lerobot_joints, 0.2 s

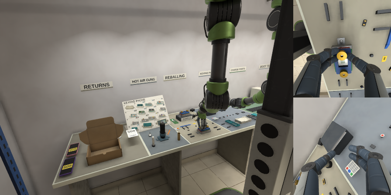R joints 22 -9 71 106 -43 24, 532 -299 893, 75 -13 -65, -55 -67 -50, 32, tips 0 -25 145, 12 24 146, -12 24 146. L joints -37 -10 82 -28 -39 -137, 381 35 833, 0 1 -100, 98 -19 0, 18, tips 0 20 145, 12 -16 147, -12 -16 146. Torso joints 830. Base. Camera -428 755 1411, 91 -30 -28, -32 -94 -7
{"right_j1.pos": 21.6, "right_j2.pos": -9.1, "right_j3.pos": 71.4, "right_j4.pos": 106.5, "right_j5.pos": -42.8, "right_j6.pos": 24.0, "right_grip.pos": 26, "right_thumb_x.pos": 0.0, "right_thumb_y.pos": -25.2, "right_thumb_z.pos": 145.4, "right_index_x.pos": 11.5, "right_index_y.pos": 24.2, "right_index_z.pos": 146.4, "right_middle_x.pos": -11.5, "right_middle_y.pos": 24.1, "right_middle_z.pos": 146.5, "left_j1.pos": -37.0, "left_j2.pos": -9.8, "left_j3.pos": 82.2, "left_j4.pos": -27.5, "left_j5.pos": -38.7, "left_j6.pos": -137.4, "left_grip.pos": 15, "left_thumb_x.pos": 0.0, "left_thumb_y.pos": 19.8, "left_thumb_z.pos": 144.9, "left_index_x.pos": 11.5, "left_index_y.pos": -15.9, "left_index_z.pos": 147.1, "left_middle_x.pos": -11.5, "left_middle_y.pos": -15.7, "left_middle_z.pos": 146.4, "t1.pos": 829.7, "forward.pos": 0.0, "left.pos": 0.0, "turn_left.pos": 0.0}

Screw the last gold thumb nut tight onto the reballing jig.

{"right_j1.pos": 21.6, "right_j2.pos": -9.1, "right_j3.pos": 71.3, "right_j4.pos": 106.5, "right_j5.pos": -42.8, "right_j6.pos": 24.1, "right_grip.pos": 25, "right_thumb_x.pos": 0.0, "right_thumb_y.pos": -24.6, "right_thumb_z.pos": 145.7, "right_index_x.pos": 11.5, "right_index_y.pos": 24.1, "right_index_z.pos": 146.4, "right_middle_x.pos": -11.5, "right_middle_y.pos": 24.2, "right_middle_z.pos": 146.1, "left_j1.pos": -36.9, "left_j2.pos": -9.8, "left_j3.pos": 82.3, "left_j4.pos": -27.1, "left_j5.pos": -38.5, "left_j6.pos": -138.0, "left_grip.pos": 19, "left_thumb_x.pos": 0.0, "left_thumb_y.pos": 23.8, "left_thumb_z.pos": 144.9, "left_index_x.pos": 11.5, "left_index_y.pos": -18.8, "left_index_z.pos": 147.0, "left_middle_x.pos": -11.5, "left_middle_y.pos": -19.2, "left_middle_z.pos": 146.3, "t1.pos": 829.7, "forward.pos": -0.1, "left.pos": 0.2, "turn_left.pos": 0.0}
